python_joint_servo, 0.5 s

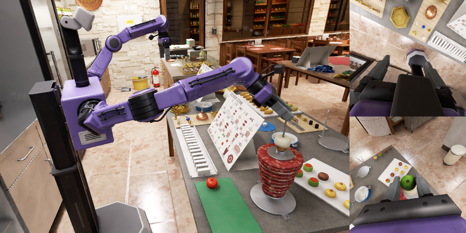R joints 129 54 54 61 51 76 30, 669 -600 381, 54 -54 -65, -70 -71 0, 41. L joints 146 11 7 44 32 -127 42, 578 318 457, 0 0 -100, 0 -100 0, 94. Torso joints 696. Base. Camera 85 -1065 693, 33 85 -42, 92 -39 -6
right.servo_j([2.258, 0.951, 0.948, 1.069, 0.894, 1.333, 0.525])
right.gripper.move(0.041)
left.servo_j([2.541, 0.186, 0.126, 0.774, 0.557, -2.215, 0.740])
left.gripper.move(0.094)
torso.move(0.696)
base.move(0.000, 0.000, 0.000)

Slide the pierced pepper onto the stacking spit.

right.servo_j([2.210, 0.999, 0.934, 1.145, 0.856, 1.270, 0.630])
right.gripper.move(0.037)
left.servo_j([2.540, 0.186, 0.127, 0.773, 0.558, -2.217, 0.741])
